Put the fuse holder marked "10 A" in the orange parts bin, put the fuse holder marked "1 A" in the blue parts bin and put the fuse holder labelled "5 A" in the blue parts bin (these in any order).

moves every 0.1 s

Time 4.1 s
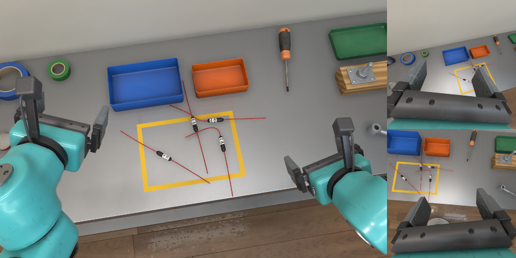C570 R554663292484574566593488536094 L448630303508553585597515481094

R500500500500500500460
R496502501502500500460
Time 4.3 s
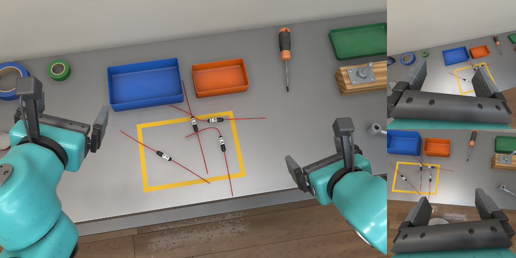C570 R554663292484573566593488536085 L448631303508553585597515481094

R490504503506499500460
R486506504508498501460
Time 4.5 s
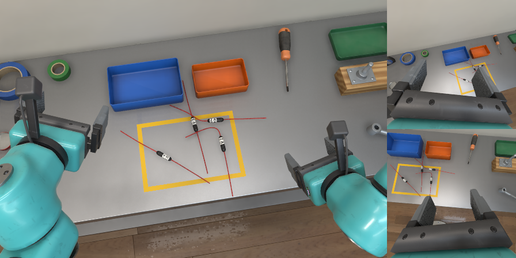C570 R552663292484571569592487536072 L448631303508553585597515481094

R484507504508497502462
R483507504507496503500
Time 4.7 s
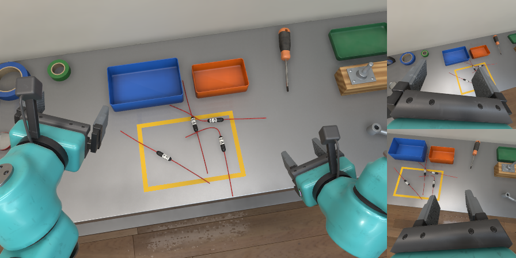C570 R549665293481566573592486537054 L448630302508553585597515481094

R482508504506494503500
R479509504505492504500
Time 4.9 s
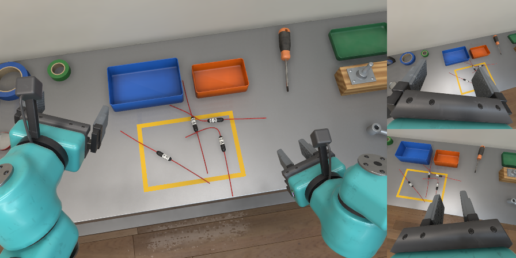C570 R544667295475561575590486541034 L448630303508553585597515481094

R477511505504491504500
R472514506501489504500
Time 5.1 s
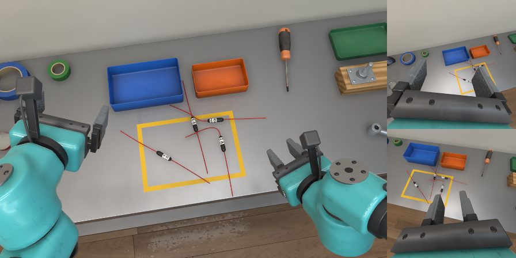C570 R540669296469558575588488546034 L448630303508553585597515481094

R466517506499487504500
R461519507497486504500
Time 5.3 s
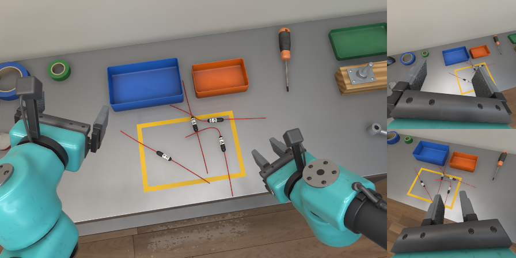C570 R531673297458558570582491557034 L448630302508553585597515481094

R458521508496486502500
R457523509495487501500
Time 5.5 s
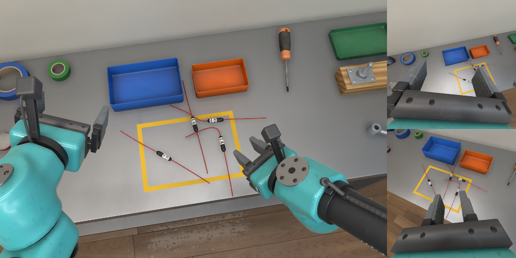C570 R521678299450560563576494565034 L448630302508553585597515481094

R453525509494487500500
R452525509495487499500
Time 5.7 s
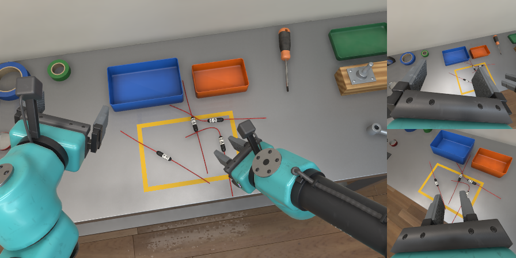C570 R511684301445562555569497572034 L448630302508553585597515481094

R451525510495488498500
R453526510495489498500
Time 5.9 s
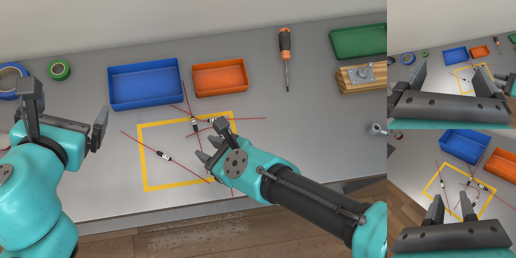C570 R500689303441565548562499578034 L448630302508553585597515481094

R453528510495489497500
R458528510496490496500
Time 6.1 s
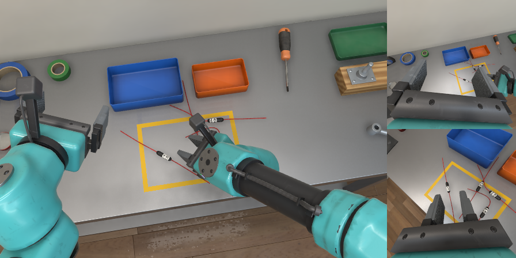C570 R493694305439567542557500582034 L448630303508553585597515481094

R460530509496491495500
R468530508497493495500
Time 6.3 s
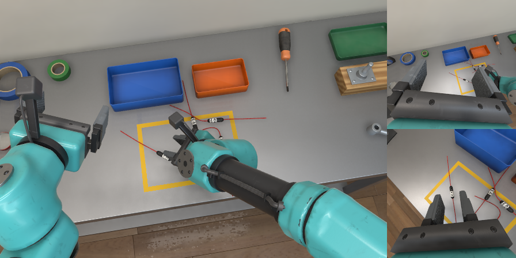C570 R484701307439571535551501586034 L448630302508553585597515481094

R475530506498494495500
R484526504498496495500
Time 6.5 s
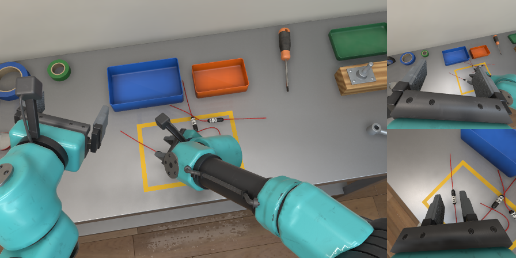C570 R477709308441575530546501589034 L448631303508553585597515481094

R490519503499498496500
R494512502500499498500
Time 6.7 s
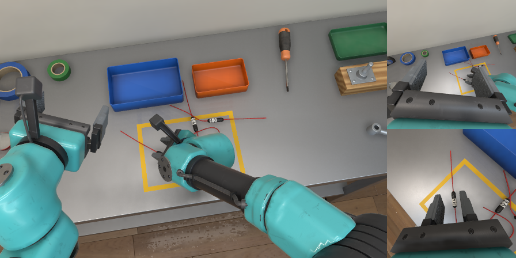C570 R475713309442576529545500589034 L448630303508553585597515481094

R498505501500499499500
R500500500
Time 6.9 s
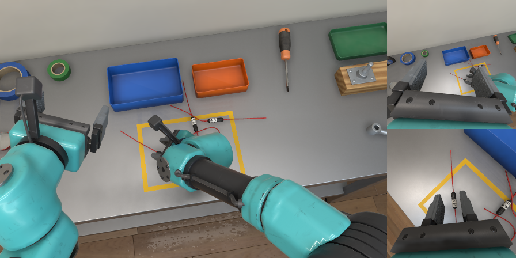C570 R475713309442577528544500590034 L448630303508553585597515481094

hold
R500500500500500500496
R498505501
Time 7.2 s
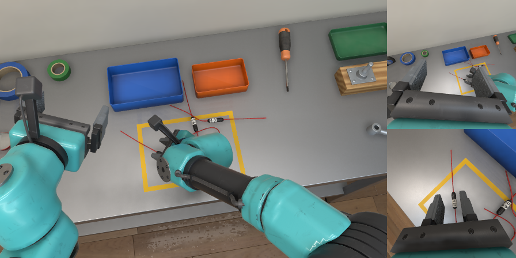C570 R475713309442577528544500590033 L448630303508553585597515481094

R494513503
R493518504
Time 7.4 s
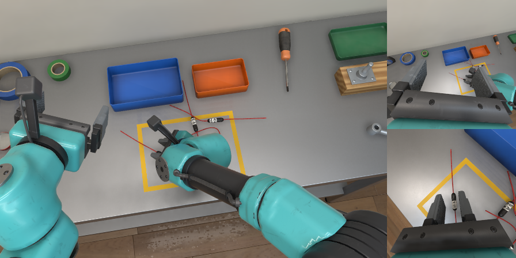C570 R474716309442577528544500590030 L448630303508553585597515481094

R496518502
R499515500
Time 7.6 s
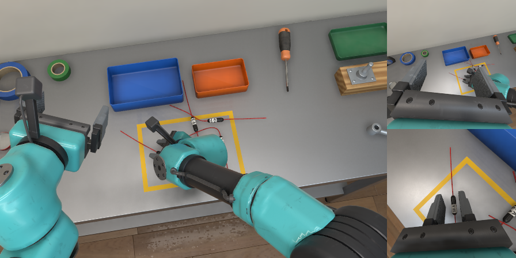C570 R473720310442577528544500590030 L448630302508553585597515481094

R500512500
R500507501
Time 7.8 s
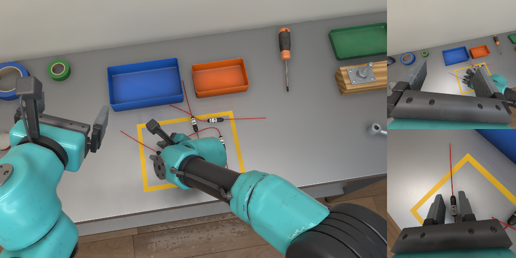C570 R473722310442577528544500590030 L448630302508553585597515481094

hold
hold
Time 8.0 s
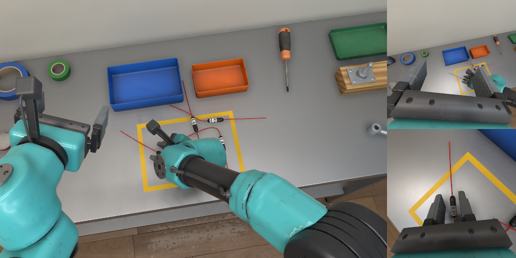C570 R473723310443577528544500590030 L448630303508553585597515481094

R501500500500500500490
hold
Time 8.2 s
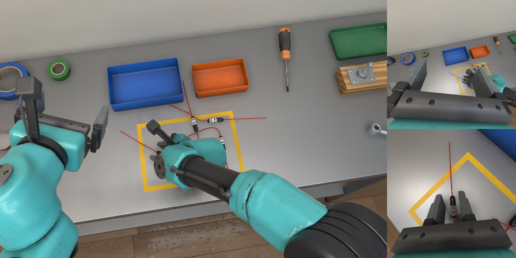C570 R473723310443577528544500590030 L448630303508553585597515481094

hold
hold
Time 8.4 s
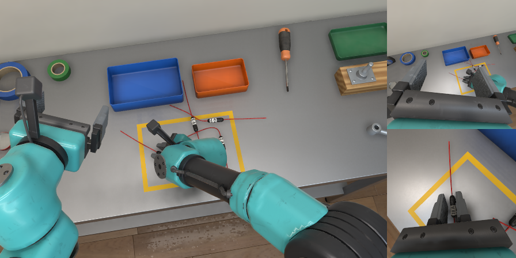C570 R473723310443577528544500590020 L448630303508553585597515481094

R500500500500500500480
hold
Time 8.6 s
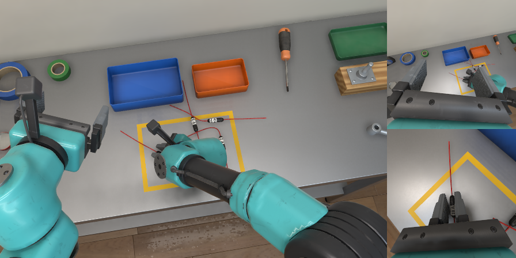C570 R473723310443577528544500590012 L448630303508553585597515481094

hold
hold
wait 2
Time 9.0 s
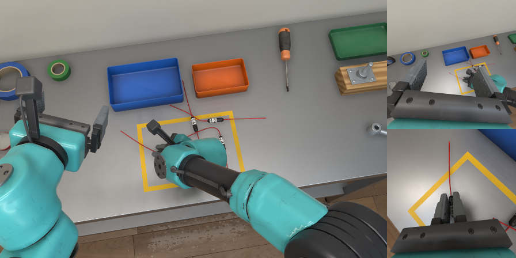C570 R473723310443577528544500590011 L448630303508553585597515481094

R500491500500500501500
R499479500
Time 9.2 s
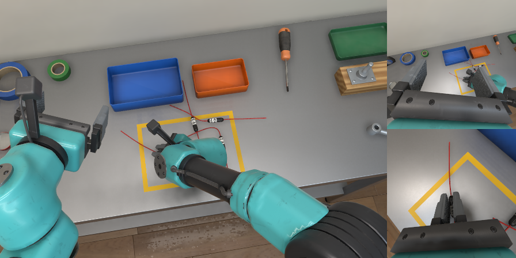C570 R473722310442576528544500590011 L448631303508553585597515481094

R499468500500499502500
R500460500500498502500
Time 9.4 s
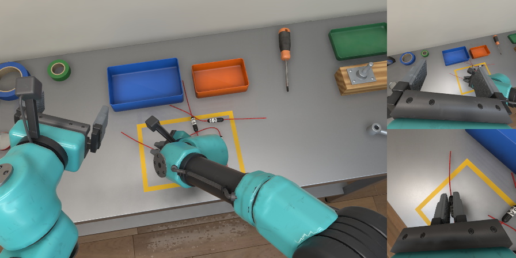C570 R473715310441576528544501590011 L448631302508553585597515481094

R503454503500497502500
R505450508501497502500
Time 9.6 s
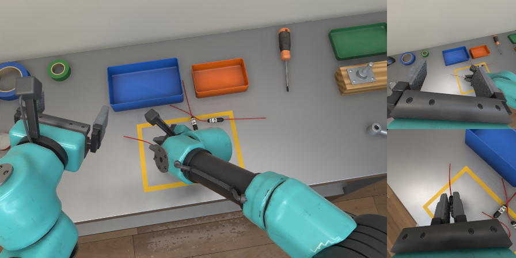C570 R473705310439575527542501591011 L448630302508553585597515481094

R513458518
R521464528500499501500
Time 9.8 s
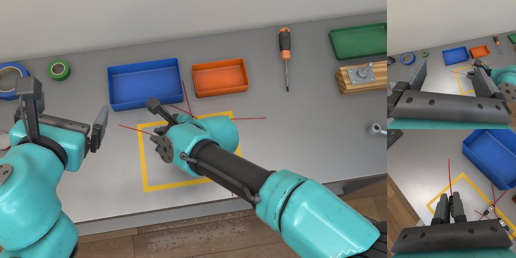C570 R475695314438574527541501591011 L448630302508553585597515481094

R528479535
R531490539500499500500
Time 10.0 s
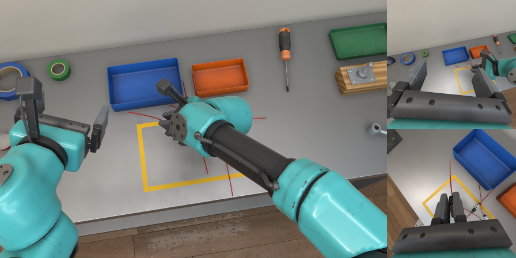C570 R480691319438574526540501592011 L448630302508553585597515481094

R532498541500499499500
R532499541
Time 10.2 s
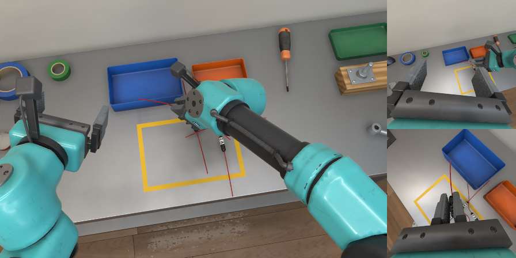C570 R487689328438574526539501592011 L448630302508553585597515481094

R532501541
R533501542501499500500
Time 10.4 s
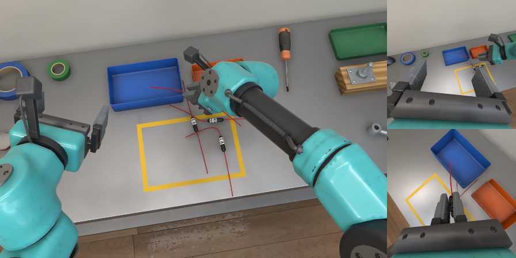C570 R495689339438574525539501592011 L448630302508553585597515481094

R533502542502499500500
R532503541
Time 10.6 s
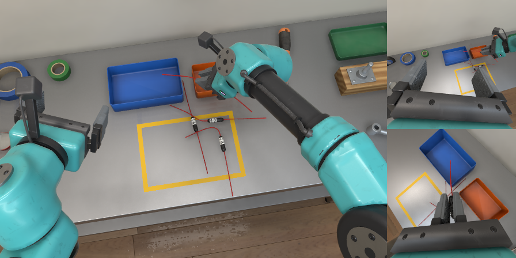C570 R502690349438574526538500592011 L448630303508553585597515481094

R530509538502500501500
R526516534
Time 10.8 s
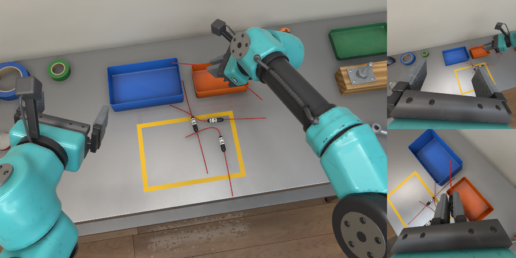C570 R509691357437573526538499593011 L448630303508553585597515481094

R519522525501499500500
R511525514500498500500
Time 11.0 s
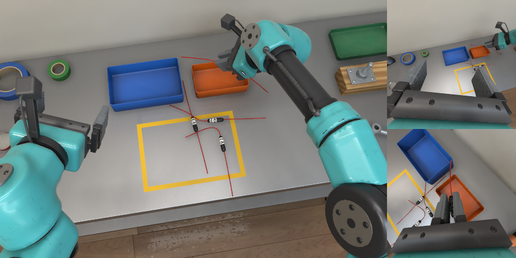C570 R513696363437573526537499593011 L448630303508553585597515481094

R506523507499499500500
R503518504499499500500
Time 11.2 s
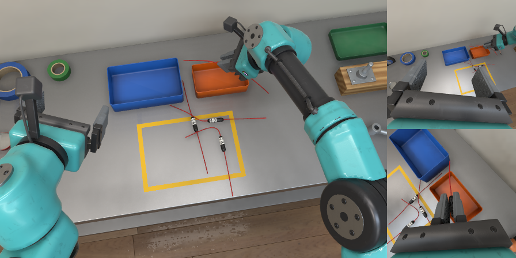C570 R515700365437573525536499593011 L448630303508553585597515481094

R502509502
hold
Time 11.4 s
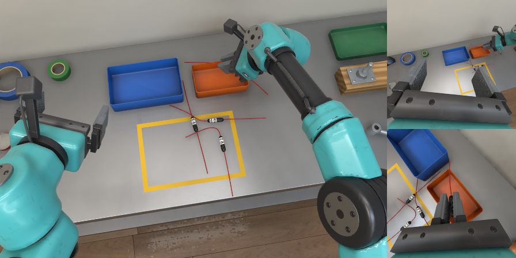C570 R515703365437573524536500593011 L448631303508553585597515481094

R500500500
hold
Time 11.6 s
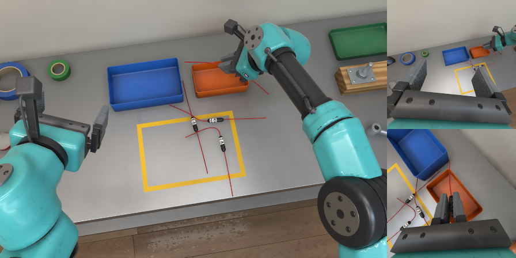C570 R515703365437573524536500593011 L448630303508553585597515481094

hold
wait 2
R496511500499500498500
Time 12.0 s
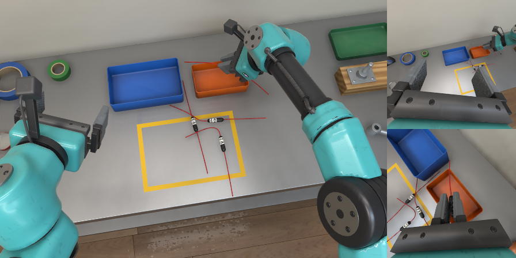C570 R515703365437573524536500593011 L448630303508553585597515481094

R492522501498500496500
R491528501498500495500
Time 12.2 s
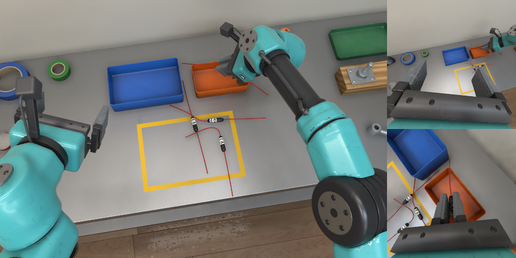C570 R513708365439576523535500593011 L448631303508553585597515481094

R494527502498500495500
R494525502
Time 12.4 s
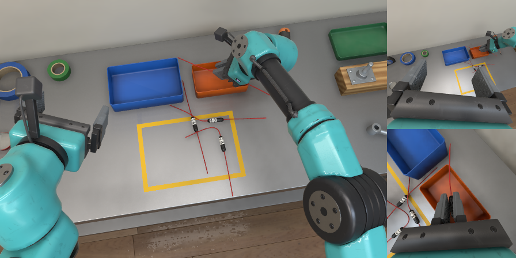C570 R512714366442578522535500594011 L448630302508553585597515481094

R495520501
R497516501
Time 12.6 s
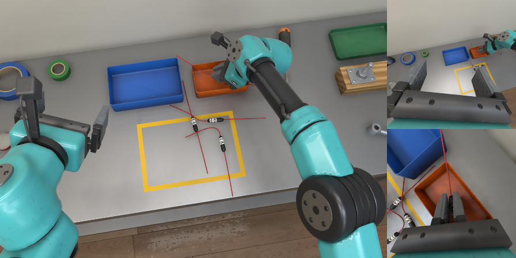C570 R511719366442579522535500594011 L448630303508553585597515481094

R498512501500500500511
R499506500
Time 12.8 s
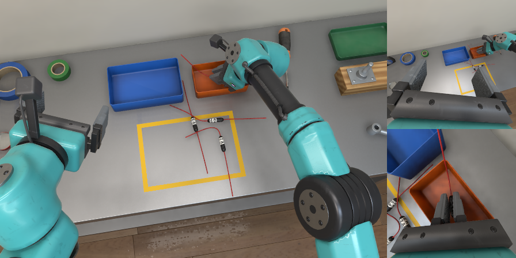C570 R510721366442579522535500594014 L448630303508553585597515481094

hold
R500500500
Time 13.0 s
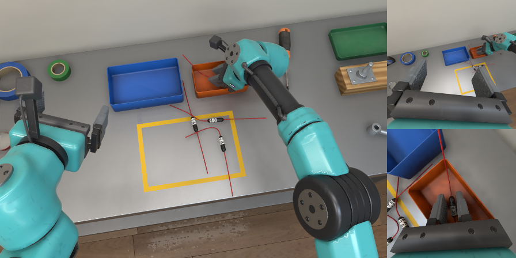C570 R510722366442579522535500594022 L448630303508553585597515481094

hold
hold
R504487499 L509510502497500500460
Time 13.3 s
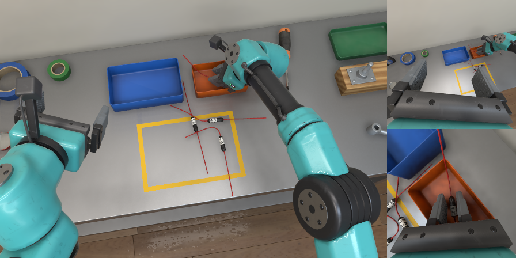C570 R510722366442579522535500594022 L448631303508553584597515481094

R508472497 L519521503495499500460
R513460495501500500500 L529530505493499500460
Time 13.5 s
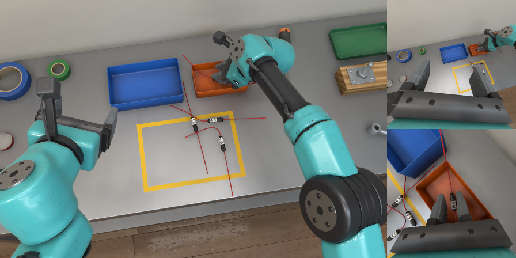C570 R513714365442579522536500593022 L453636304508557582597514481078

R515456492501501500512 L533536506491498500460
R522456487501501501500 L536538506490496499460
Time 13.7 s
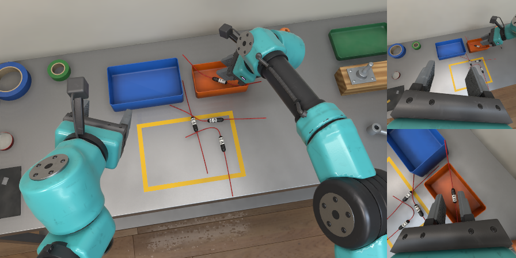C570 R515707364442578523536499593028 L459642305507561579597513482064

R526458481500501501500 L536540506491494499500
R532467475499501500500 L536539506492493498500
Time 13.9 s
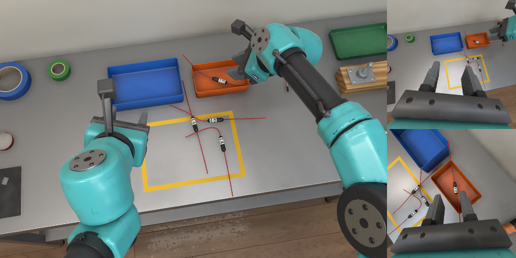C570 R523696359442578524537499593034 L468653307503567574599510486042

R535475471499501499500 L536539506493492498500
R538482468499502499500 L536538506494491498500
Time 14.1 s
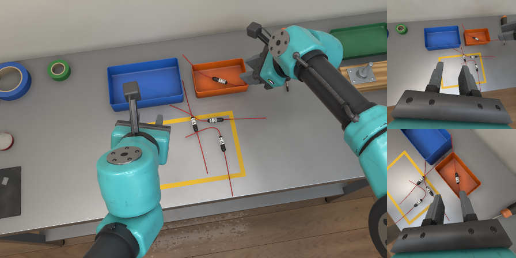C570 R531691352443578524538499592034 L476661308500571571599508492033

R537486466 L534538506495491498500
R537487466499501500500 L534537507496492499500
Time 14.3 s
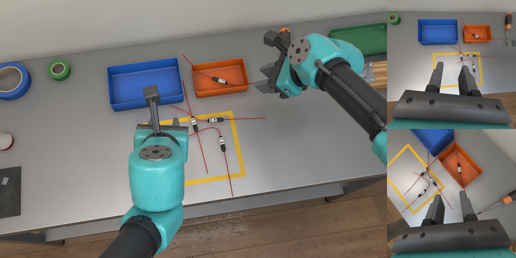C570 R539688345443579524539500592034 L483669309496573568600506499033

R538486466499502500500 L536538507497493499500
R538486466 L536538507498493499500
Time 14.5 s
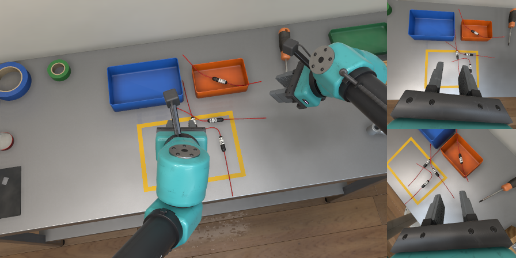C570 R545686339443579525541500591034 L490676311494575566600506503033

R536488468500502500500 L534537507499493499500
R530490473 L534539507499493498500
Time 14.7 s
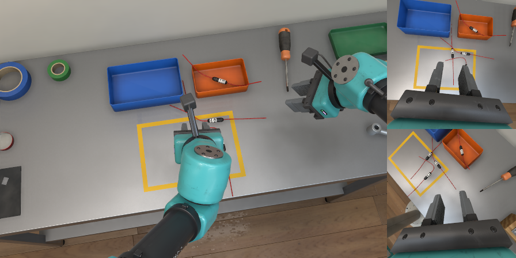C570 R553683332444578526542500591034 L497684312491575565600505508033

R522492480 L533539507499494498500
R512496490 L531540508499495498500
